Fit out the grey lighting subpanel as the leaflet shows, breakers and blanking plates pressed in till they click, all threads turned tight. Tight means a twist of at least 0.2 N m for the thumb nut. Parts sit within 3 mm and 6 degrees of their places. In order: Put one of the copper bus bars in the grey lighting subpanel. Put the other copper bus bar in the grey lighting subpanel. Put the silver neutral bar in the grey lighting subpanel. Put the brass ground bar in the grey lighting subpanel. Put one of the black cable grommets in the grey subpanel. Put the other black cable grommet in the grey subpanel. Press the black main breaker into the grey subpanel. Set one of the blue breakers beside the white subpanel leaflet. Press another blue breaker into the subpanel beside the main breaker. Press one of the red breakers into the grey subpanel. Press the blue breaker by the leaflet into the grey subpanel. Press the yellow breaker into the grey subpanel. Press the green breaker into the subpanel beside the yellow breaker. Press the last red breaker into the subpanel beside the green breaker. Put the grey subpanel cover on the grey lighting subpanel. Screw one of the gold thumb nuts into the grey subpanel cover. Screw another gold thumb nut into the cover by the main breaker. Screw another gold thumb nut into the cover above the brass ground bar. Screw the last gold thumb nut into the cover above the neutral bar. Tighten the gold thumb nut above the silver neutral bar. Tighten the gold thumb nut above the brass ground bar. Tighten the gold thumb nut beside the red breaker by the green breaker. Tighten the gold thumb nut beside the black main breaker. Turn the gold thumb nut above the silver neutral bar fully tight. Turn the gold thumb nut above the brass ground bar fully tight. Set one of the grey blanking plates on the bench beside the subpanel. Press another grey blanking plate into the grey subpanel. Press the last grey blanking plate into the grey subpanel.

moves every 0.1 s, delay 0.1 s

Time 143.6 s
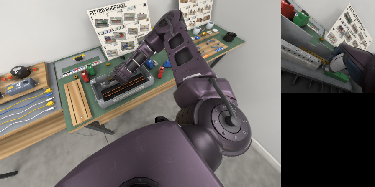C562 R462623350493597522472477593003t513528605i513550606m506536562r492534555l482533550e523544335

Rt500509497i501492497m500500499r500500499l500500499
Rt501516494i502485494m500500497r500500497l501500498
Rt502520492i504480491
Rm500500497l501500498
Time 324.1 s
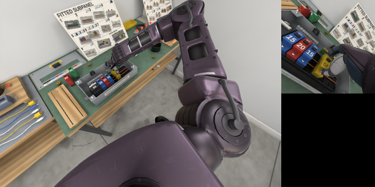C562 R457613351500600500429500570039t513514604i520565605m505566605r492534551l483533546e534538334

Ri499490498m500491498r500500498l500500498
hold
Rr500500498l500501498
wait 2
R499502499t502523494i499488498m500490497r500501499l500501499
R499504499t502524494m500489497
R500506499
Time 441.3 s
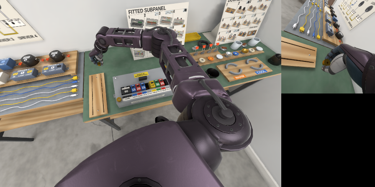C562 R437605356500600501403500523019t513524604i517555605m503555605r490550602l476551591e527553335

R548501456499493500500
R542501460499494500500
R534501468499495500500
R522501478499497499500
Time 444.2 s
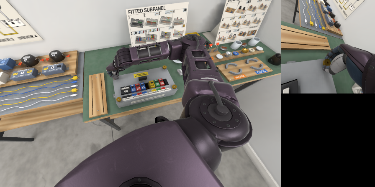C562 R459610337500600501414499552018t511525604i518555605m503555605r490549602l476551591e546561332

hold
hold
Rt503513496i500491498m500495498
R500499501499500500500t501505499i500496500m500498500
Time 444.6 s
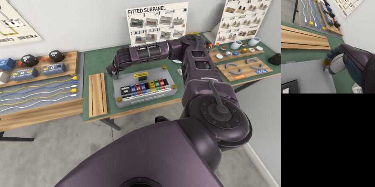C562 R459610337500600501414500551018t512524604i518555605m503554605r490549602l476551591e546561332

R507499507t500499500i500501500m500501500r500501500l500501500
R513498512t499499500i500502500m500502500r500502500l500502500
R506499512
R494500505i499498499
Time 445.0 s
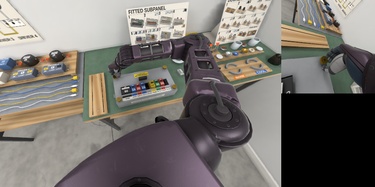C562 R462610341500600500414500552021t512524604i519558606m502556605r490550602l476552591e549560331

R485500492t500498500i499498499r500506500l500506500
R483499479i499499500m501500500r500506500
R482499471t502499500
R482499469t506503500
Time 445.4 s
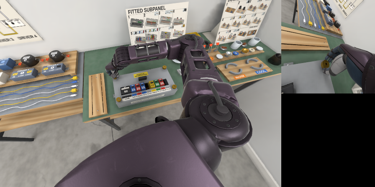C562 R456610335500600500414500552025t509519604i518557605m503556605r490556602l476558591e542561332

R492500478t504504500
R506500490r500501500
R516500506t500501500l501501500
R518499519e520493497
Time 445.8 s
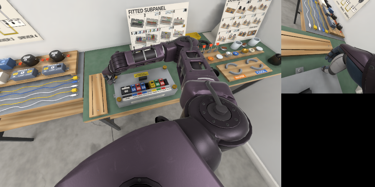C562 R456610331500600500414500551022t513522604i517557605m503556605r490558602l476558591e543562332

R519500528t499500500e522489497
R518500529r499495500e518491497
R507501520r500498500
R494500509
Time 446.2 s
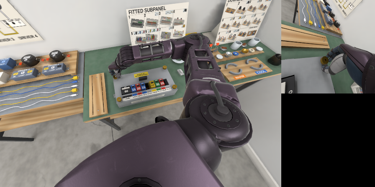C562 R462610341500600500414500551023t512522604i518558606m503557605r489557602l477559591e549559331

R484499492
R482499479r500501500
R482500471t501500500
R483500470
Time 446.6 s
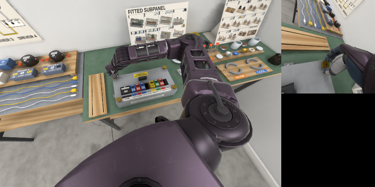C562 R456610335500600500414500551025t510519605i517557605m503556605r490557602l477559591e542561332

R492500478t504504500
R505500490t501501500
R515500506
R519500519
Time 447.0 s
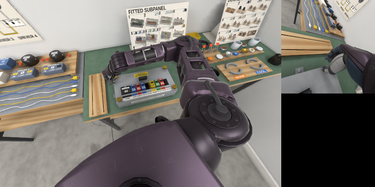C562 R456610331500600500414500551022t513522605i517557605m503556605r490558602l477559591e543562332

R519500527
R518500528r500496499
R507500521
R494500509
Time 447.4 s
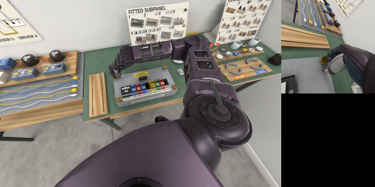C562 R462610341500600500414500551023t513522605i518558606m503557605r490557602l477559591e550560331

R484499492e484498504
R482499479
R482499472
R482500470
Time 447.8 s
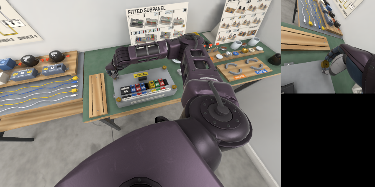C562 R456610335500600500414500551025t511519605i517557605m503556605r490557602l477559591e543561332

R492500478t502503500
R506500490
R516500506
R518500519
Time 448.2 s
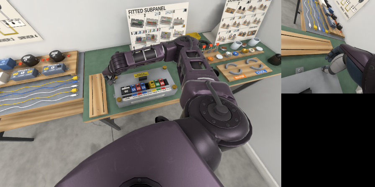C562 R456610331500600500414500551022t513522605i517557605m503556605r490558602l477559591e543562332

R519500527
R518500529
R507500521
R494500509
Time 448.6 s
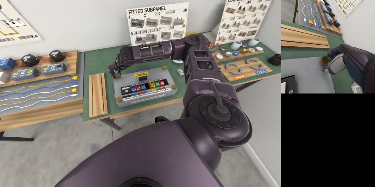C562 R462610341500600500414500551023t513522605i518558606m503557605r490557602l477559591e549560331

R484499492
R482499479
R482500471e481503503
R483500470
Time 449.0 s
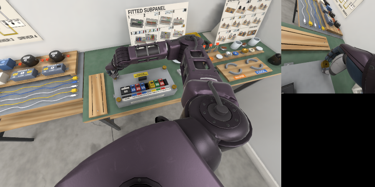C562 R456610335500600500414500552025t511519605i517557605m503556605r490557602l477559591e543562332

R492500478
R505500490
R515500506
R519499519
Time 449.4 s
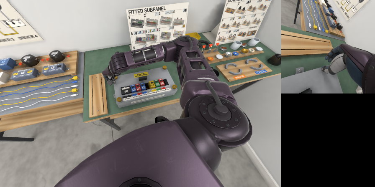C562 R456610331500600500414500551022t513522605i517557605m503556605r490558602l477559591e543562332

R519500527
R518500528
R507500521
R494500509
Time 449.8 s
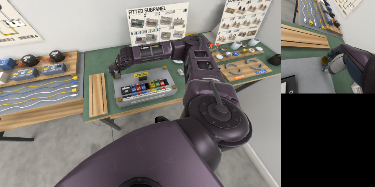C562 R462610341500600500414500551023t513522605i518558606m503557605r490557602l477559591e549560331

R484500492
R482500479
R482500472e480503503
R483499470e480502503
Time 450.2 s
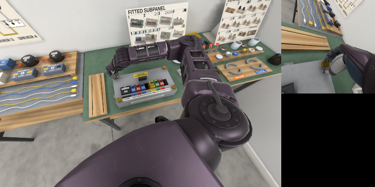C562 R456611335500600500414500552025t511519605i517557605m503556605r490557602l477559591e543562332

R492499478
R505500490
R515500506
R518499518
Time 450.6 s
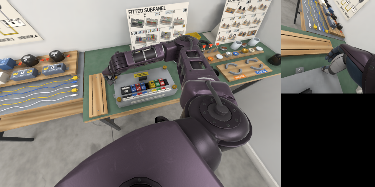C562 R456610331500600500414500551022t513522605i517557605m503556605r490558602l477559591e543562332

R519500527
R518500529
R507500521
R494500509
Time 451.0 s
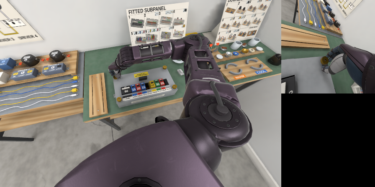C562 R462610341500600500414500551023t513522605i518558606m503557605r490557602l477559591e549560331

R484500492
R482500479
R482499471
R483499469e482502503
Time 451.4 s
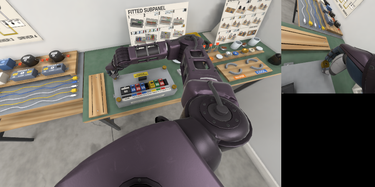C562 R456610335500600500414500552025t511519605i517557605m503556605r490557602l477559591e542562332

R492500478
R505500490
R515500506
R519500519
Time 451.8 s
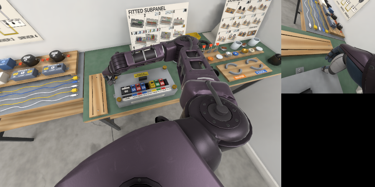C562 R456611331500600500414500551022t513522605i517557605m503556605r490558602l477559591e543562332

R519500528
R518500529
R507500520
R494500508
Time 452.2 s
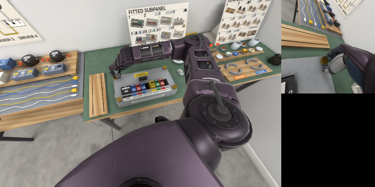C562 R462611341500600500414500551023t513522605i518558606m503557605r490557602l477559591e549560331

R484499492
R483499482
R489499484
R494499490
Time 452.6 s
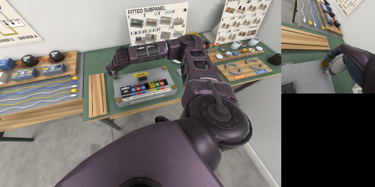C562 R457611337500600500414500551027t509517605i517557605m503556605r490557602l477559591e544561332

Rt505506499
Rt503505499
Rt502505499
R495500493t502506499
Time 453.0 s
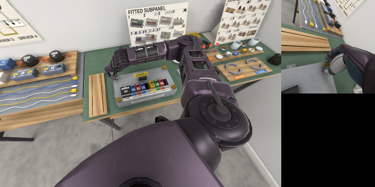C562 R456611336500600500414500551024t513520605i517557605m503556605r490557602l477559591e544561332

R488500482
R489500478t500504499
R500500484t499499500
R511500497t498497500
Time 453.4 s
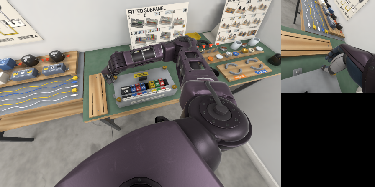C562 R454611330500600500414500551019t514525604i517557605m503556605r490557602l477559591e541563333

R518500513e520492498
R519499524
R519500529
R513500525
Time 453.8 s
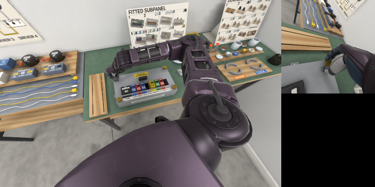C562 R461611337500600500414500551025t513522604i518560606m504559606r490557602l477559591e549560332

R501500516
R490499502i500496499
R488500489
R492500485i500499500
